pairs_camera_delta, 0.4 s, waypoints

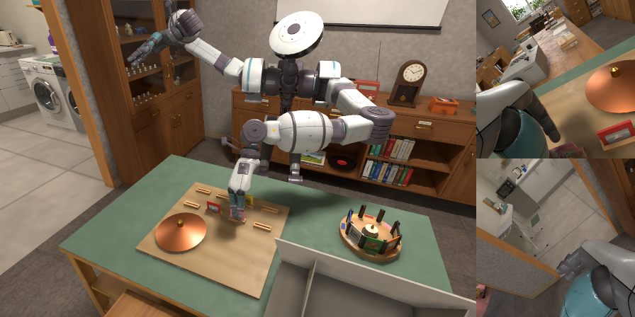R -399 -416 1001, -51 72 -46, -67 0 74, 119, tips 21 -14 152, 30 130 154, 6 130 155. L -1 164 824, -3 89 46, 20 -45 87, 5, tips 22 -40 153, 24 -76 155, 9 -54 93. Base. Camera 648, 0 -85 -53

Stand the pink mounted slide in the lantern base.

R: position x=+1 y=+0 z=-1 thumb thumb_x=+0 thumb_y=+0 thumb_z=+0 | L: position x=+0 y=+13 z=+8 rotation rx=-0.1 ry=+0.0 rz=+0.1 grip=-5 thumb thumb_x=+0 thumb_y=-7 thumb_z=+0 index index_x=+2 index_y=+9 index_z=+0 middle middle_x=+0 middle_y=+0 middle_z=-1 | base forward=+0 left=+0 turn_left=+0.0
